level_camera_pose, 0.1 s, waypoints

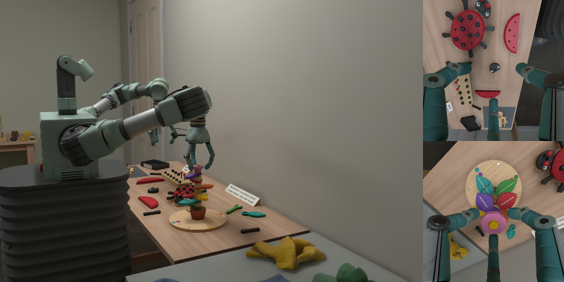R -51 326 1380, -1 100 0, 62 0 78, 52, tips 0 -34 146, 30 17 146, -30 17 147. L -230 283 1670, 0 100 0, -53 0 -85, 81, tips 0 48 147, 42 -24 146, -42 -24 147. Base. Camera 549, 0 17 99, 100 -1 0
R487582595499600500562500578052t500500500i500500500m500500500 L443571668500600500447500415081t500500500i500500500m500500500 B500500500

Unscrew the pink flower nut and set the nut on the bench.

R487582595500600500576500565052m500499500 L443571668500600500448500415081
